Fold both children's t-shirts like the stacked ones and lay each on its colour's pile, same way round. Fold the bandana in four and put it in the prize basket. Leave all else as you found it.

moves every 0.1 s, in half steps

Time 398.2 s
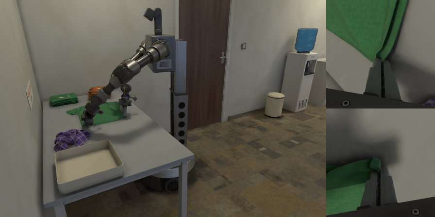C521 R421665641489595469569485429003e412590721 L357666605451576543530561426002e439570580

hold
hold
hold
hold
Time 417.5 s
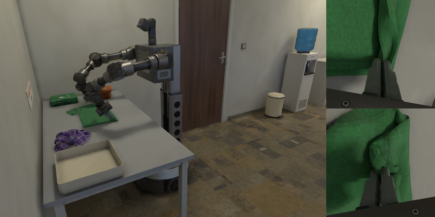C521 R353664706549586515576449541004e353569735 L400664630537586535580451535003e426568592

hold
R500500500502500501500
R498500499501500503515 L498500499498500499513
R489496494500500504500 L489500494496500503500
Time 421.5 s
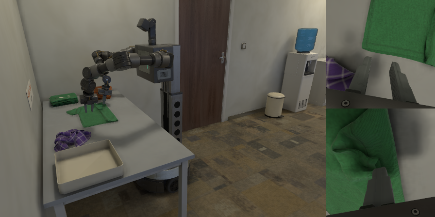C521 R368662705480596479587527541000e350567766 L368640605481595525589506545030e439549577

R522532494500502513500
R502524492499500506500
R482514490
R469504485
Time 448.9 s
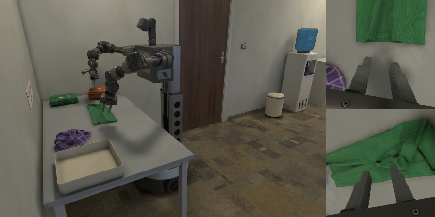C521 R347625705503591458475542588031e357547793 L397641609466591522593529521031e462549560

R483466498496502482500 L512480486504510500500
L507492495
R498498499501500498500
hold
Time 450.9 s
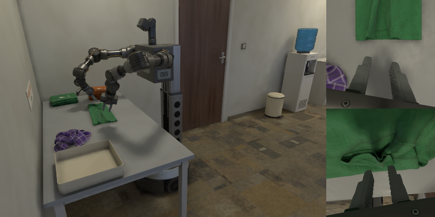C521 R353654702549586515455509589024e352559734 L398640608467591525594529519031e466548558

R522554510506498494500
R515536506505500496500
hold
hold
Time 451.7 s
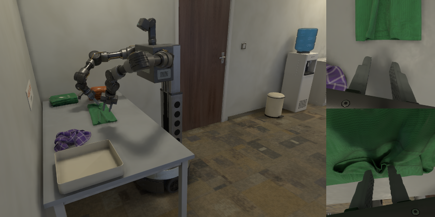C521 R356660703551584518455508589024e353565731 L398640608467591525594529519031e466548558

R500500500500498500476 L500500500
hold
hold
hold
hold
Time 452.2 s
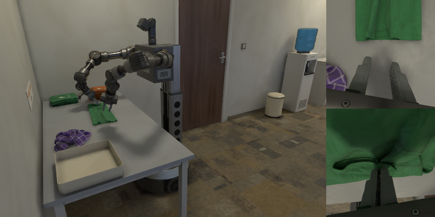C521 R356660703551584518455508589003e354565731 L398640608467591525594529519031e466548558

hold
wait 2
R502488501495500509500
R502478501488502518500
R501470503484502525500
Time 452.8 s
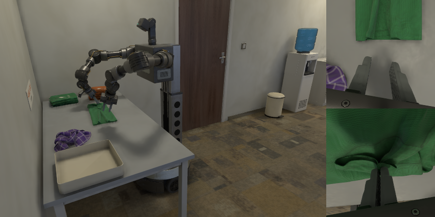C521 R356658703544589514454509588003e352562737 L398640608467591525594529519031e466548558

R503470504484502525500e484460580
R502470501484502525500
R503470499485502524500
R505474503484502525500
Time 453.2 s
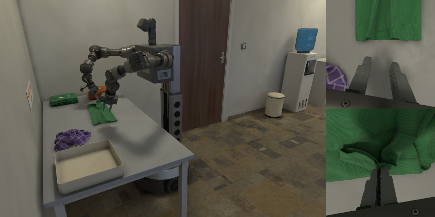C521 R356652703528596504454510588003e350555751 L398640608467591525594529519031e466548558

R511478506481502526500
R511482508480502528500
R512482507480502528500
R512482507483502527500
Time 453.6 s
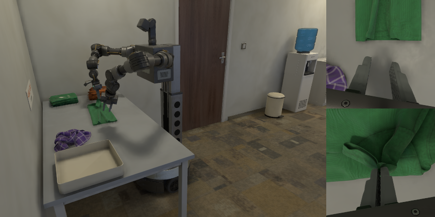C521 R359648705509599491453512587003e350552764 L398640608467591525594529519031e466548558

R512484507483502527500
R515494506482502529500
R517508507483502527500
R518518510483502527500
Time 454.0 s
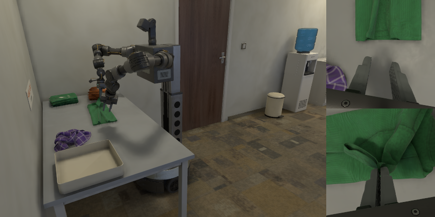C521 R361648706492598481452513587003e350553771 L398640608467591525594529519031e466548558

R516520509483502527500
R517520507483502527500e500532509
R517520507483502527500e500536504
R518524505484502525500
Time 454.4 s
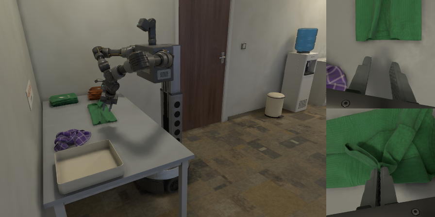C521 R365652707472591470450513586003e350559773 L398640608467591525594529519031e466548558

R517532507486502522500
R514534503487502520500
R513538505487500520500
R512540502488500518500
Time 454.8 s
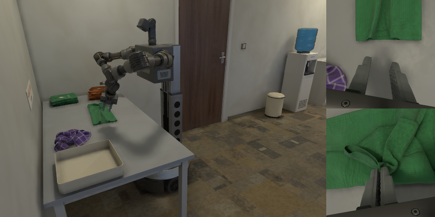C521 R367658708461584463449514585003e352572775 L398640608467591525594529519031e466548558

R509538505491502516500
R503524504
hold
hold
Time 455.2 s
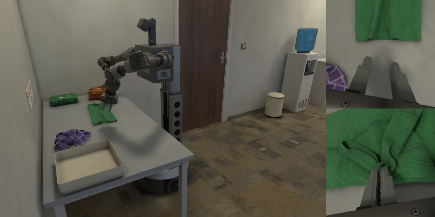C521 R368663709455580460449513585003e357584785 L398640608467591525594529519031e466548558

hold
hold
hold
hold
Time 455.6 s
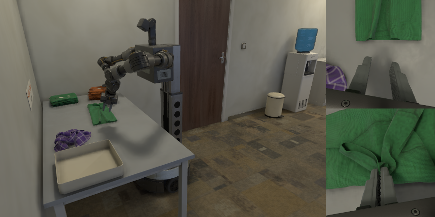C521 R368663708455580460449513585003e357584785 L398640608467591525594529519031e466548558

hold
hold
hold
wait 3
R503500499499500502500
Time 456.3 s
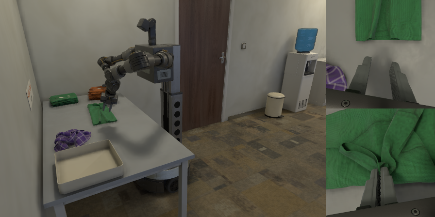C521 R368663708455580460449513585003e357584785 L398640608467591525594529519031e466548558

R510500499498500504500
R511500504496500507515
R508500507
hold
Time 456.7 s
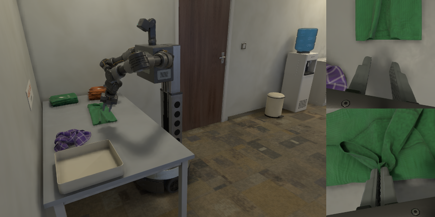C521 R370664709452578460449513585008e361591792 L398640608467591525594529519031e466548558

R498494499499500502500
hold
hold
R504500502500500500506
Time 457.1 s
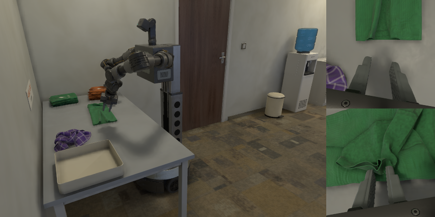C521 R370663709452578459449513585018e361591793 L398640608467591525594529519031e466548558

R513494509
R526490510499500497500e488486484
R537488495499498493500e452442421
R521484495502498492500e430386361
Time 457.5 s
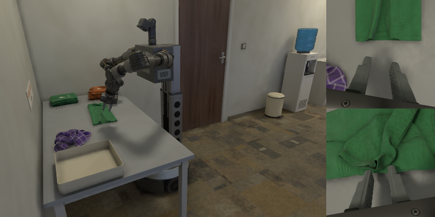C521 R374662710454578459449514585024e359588788 L398639609467591524594529519031e466548558

R500482504506500494500e437364349
R490482515507502495500e461378371
R496484516508502493500e481402394
R500484513507500492500e490422422
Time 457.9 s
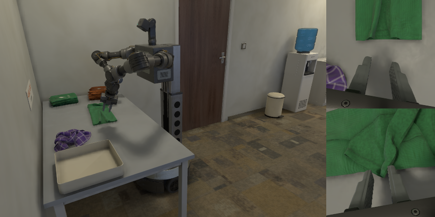C521 R375658711457581461449514585024e350566764 L398640608467591525594529519031e466548558

R497478505508500490507e498438453
R484462487505498482500e499436518
R468438467505498473500e507434567
R462430461504498468500e509448584
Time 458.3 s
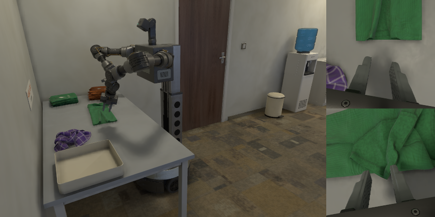C521 R372651708467587464450517585031e350554765 L398640608467591525594529519031e466548558

R462424461505496466500
R463426459505496466500
R463426455503496465500
R465426456503496465500
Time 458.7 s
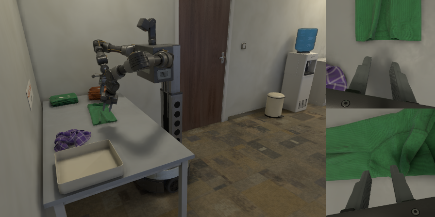C521 R364636700488593465453525585031e352542775 L398640608467591525594529519031e466548558

R468432462503496470500
R480456478502498480500
hold
R501500498
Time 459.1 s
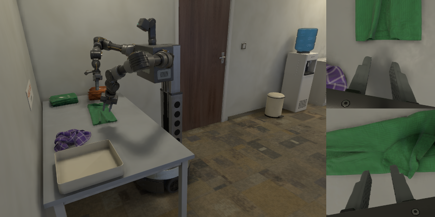C521 R360627695502594466456531584031e353537775 L398640608467591525594529519031e466548558

hold
hold
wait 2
R504500497500498500500 B501500498
R506500497 L498500504500502500500 B502500495
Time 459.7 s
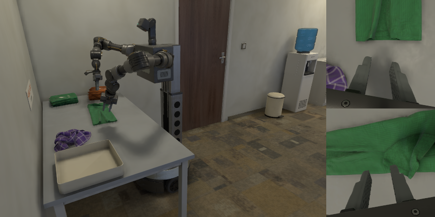C521 R360627695502594466455531584031e353537775 L398640608467591525594529519031e466548558

R509500496 L492500507 B504500491
R511500497500498500500 L487500511500504500500 B506500487
R512500495 L487500511 B507500484
R516500490500496500500 L487500511500504500500 B508500482
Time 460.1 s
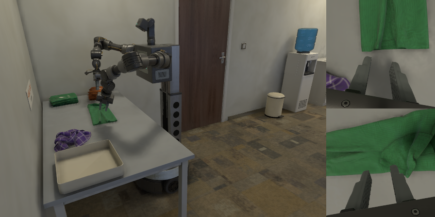C521 R359627697502594466457531585031e353537777 L391640612468591526595529514031e457548559

R520500483500494500500 L491500509 B509500480
R524500478500492500500e498492472 L492500507500502500500 B510500478
R523500475500492500500 L493500506 B510500477
R522500475500492500500 L495500506500502500500 B511500477
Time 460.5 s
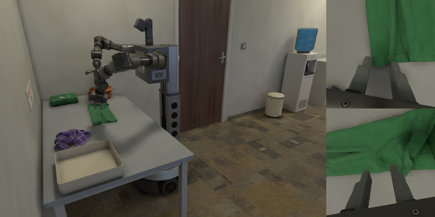C521 R359627700501594466459531586031e354536779 L379640619470591529595529506031e442549561

R523500471500492500500 L498498506 B511500477
R523500470500492500500 B510500477
R523500468500492500500 B509500478
R522498470500492500500 L503500497 B509500480
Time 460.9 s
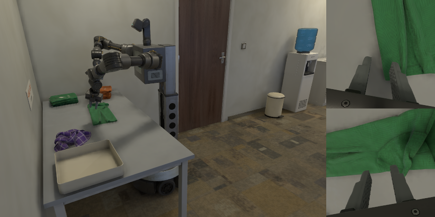C521 R359627700501594467459531586031e353536780 L369640625473591531596529499031e428548563

R519500471500492500500 L504500495500498500500 B508500483
R514500471500492500500 L507500492 B507500486
R513500473500492500500 L508500490500498500500 B505500489
R510498476500492500500 L510498488500498500500 B504500492
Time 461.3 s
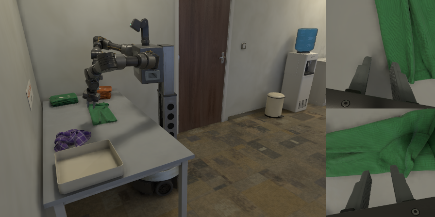C521 R359627698501594467458531585031e352536778 L365640627474591532596529496031e421549563

R508498481 L510498488500496500500
R505500485500496500500 L510500486500496500500
R501500488 L510500488500496500500
R501500490500498500500 L509500492
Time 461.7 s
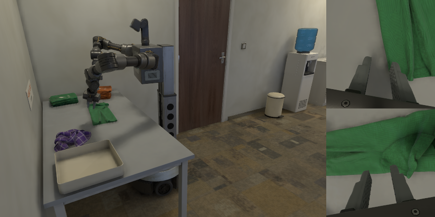C521 R360627696502594467456531585031e352536775 L366640625473591531596529498031e421549562

R500500494 L504500495
R501500498
hold
hold
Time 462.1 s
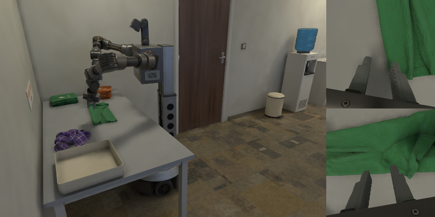C521 R360627695502594467456531584031e352536774 L366640624473591531596529499031e422549561

R516506480500514494504 L502502494503496497505
R530512461497526489500 L503506490504492495500
R541516447498534485500 L504508487504490493500
R541516447498534485500 L504510487505490491500
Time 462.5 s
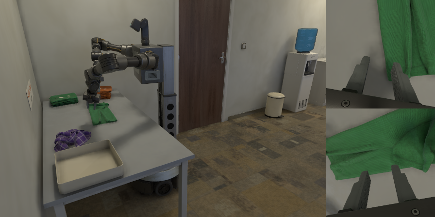C521 R365629688503594465473534590035e350538768 L367641623475591532597526504036e423550561

R541516447498534485500 L504508487507490492500
R540516449496534484500 L503508489507490492500
R540516449497534482500e500516446 L505508489504490493500
R540516449499534483500e500518444 L505508489504490493500
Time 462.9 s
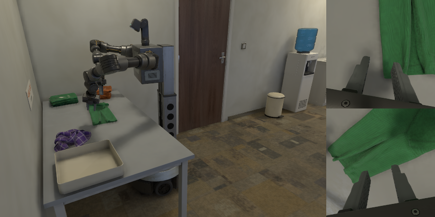C521 R373633678505593463499537593035e349542758 L367643620477591534597520512036e424551560

R541516447499534483500e503518440 L504508487505490491500
R541516447498534485500e502526444 L504508487507490492500
R539516447498534485500 L503508489505490491500
R540516449499534483500 L503508489504490493500
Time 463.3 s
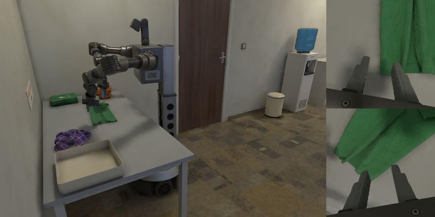C521 R380636667506592461524537590035e350547746 L368644618481591536597513519036e425552559

R540516451499534483500 L503508489504490493500
R540514449499534483500 L506508487505490491500
R540514449499532483500 L505508489505490491500
R538516449499532481500 L503508489505490491500
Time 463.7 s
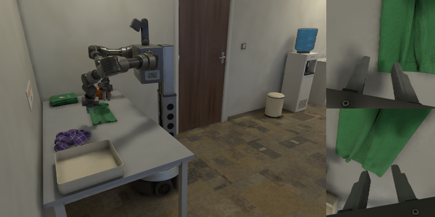C521 R388639657508591459548533581035e352553736 L369646615483591537596507526036e426554558

R538516449499532481500e515528448 L503508489505490491500
R538516449499534481500e517526449 L504508487504490493500
R540516449499534483500 L506508487502490492500
R540520449499534483500 L505510489503490490500
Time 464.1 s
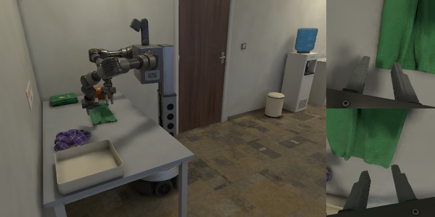C521 R396642647510589456569526568035e355558726 L370648613486591539595501533036e427555557

R535532452501530484500 L503520497503492490500
R528548454501530484500 L502534507504494493500
R523556457503530484500 L501542511504496495500
R523558457503528484500 L501542511504496495500
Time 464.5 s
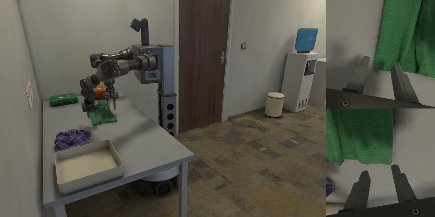C521 R401650639511589455582517554035e359569718 L370653613488591540593496536036e426559558

R526560456503528484500 L503542511502496492500
R525556459502528486500e530556469 L503538511502496494500e480520511
R518536474501520490500e521532477 L500524508501498496500
L501512502
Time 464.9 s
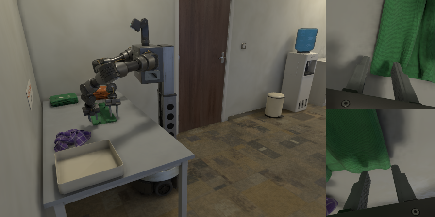C521 R405661631511589455592508538035e365579711 L370660615491591541592491538036e423563560

hold
hold
hold
hold
R501526498 L499524504500498500500
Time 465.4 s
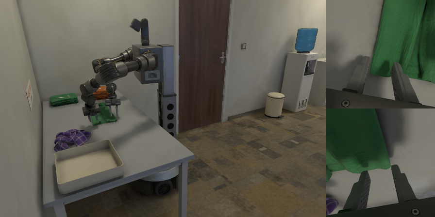C521 R405660631511588455592508538035e365579711 L371661615491591541592492538036e423563560

R501550496 L500546508
R503546497 L502544509
L499518504
hold
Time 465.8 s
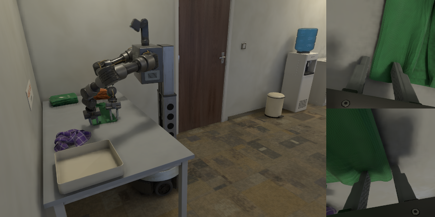C521 R405667630511588455592508538035e366584711 L370667617491591541592491539036e421568562

hold
hold
hold
hold
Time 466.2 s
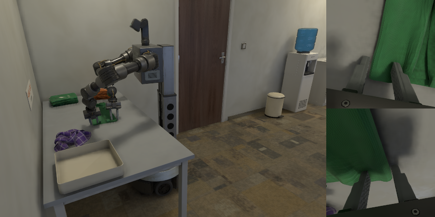C521 R406667630511588455592508538035e366584711 L371667617491591541592492539036e421568562

R500502500 L499502502
R501504498 L499504502
L499506504
R501504498 L499506502
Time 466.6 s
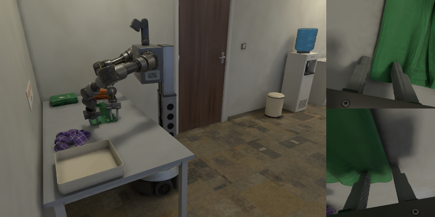C521 R406668630511588455592508538035e367585711 L370668617491591541592491539036e421568562

R501506498 L499506502
L499506502
hold
R501504498500500500495 L499506502500500500495
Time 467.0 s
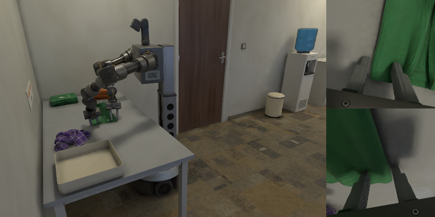C521 R406668630511588454592508538035e367585711 L370668617491591541592491539036e421569562

hold
R499506498500500500491 L502506501500500500491
L502506501
R498506499501498498495 L502506501500500500495
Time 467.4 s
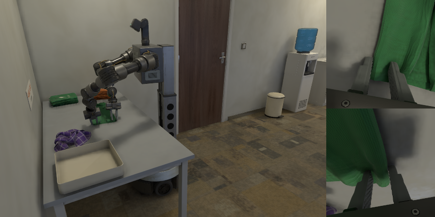C521 R405668630510588454592509538026e367585711 L371668618491591542592491539027e421569562

L502506501
R498506499502500499495 L502506501499500502495
hold
R499508498502500501495 L502506501500500500495
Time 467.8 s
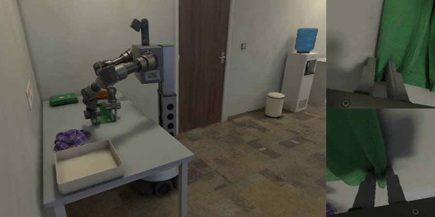C521 R405668629511588454592509538017e367585711 L371668618491590542592492539017e421569562

hold
R498506499501498498493 L502508501498500499493
R498506499501500498493 L502508501498500499493
R498508499 L502508499
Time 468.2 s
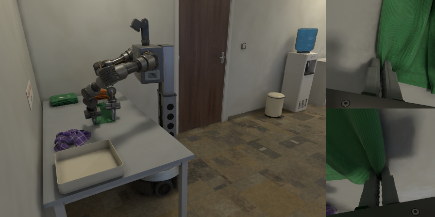C521 R405668629511588454592509539006e367585711 L372668618491590542592491538005e421569562

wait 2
L501506498
hold
R498506499 L501508498
hold
R498508499502498501490
hold
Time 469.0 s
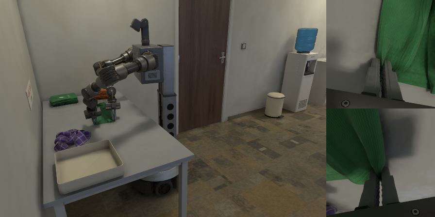C521 R404668629511588454592509539005e367585711 L372668618491591542592491539005e421569562

hold
hold
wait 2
R501476504502502499500 L499476502
R500444508 L496446505
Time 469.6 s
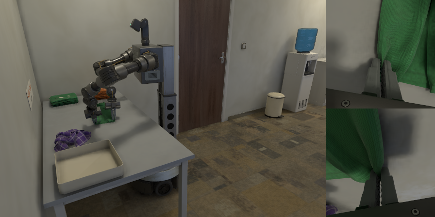C521 R404665629511588455592508538005e366584711 L372665618491591541592491539005e421568562

R496422513502502499500 L490424512499500502500
R493424523 L490424518
R490426533502500501500e475438520 L486424527
R486428540 L481428534
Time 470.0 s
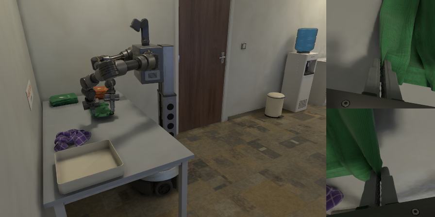C521 R403652633511589455592508538005e362573713 L370652621491591541592492539005e422560561

R482432545502500501500 L477432541502500501500e481458515
R480438553 L478436546e477460520
R477440558502500501500 L476438553e471462527
R475444563504500501500 L474444559e468466530
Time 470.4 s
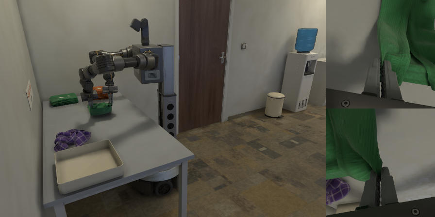C521 R399639643510589456592508538005e357562721 L365639630490590542592492539005e417552565

R472450567 L472452565
R468456572 L470456566
R465462575502500499500 L467462569
R464470579 L466468573
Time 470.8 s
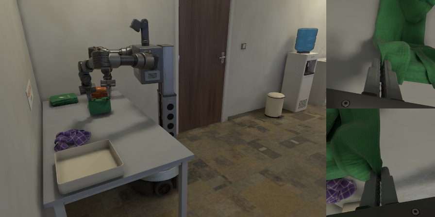C521 R392629659509590458592508538005e352555735 L359629645491590542592492539005e409547573

R466476580502500501500 L465474575502500501500
R465482581e484476587 L467482576e459490554
R463490583504500501500 L465490575501500502500e457492560
R463498583 L465496575
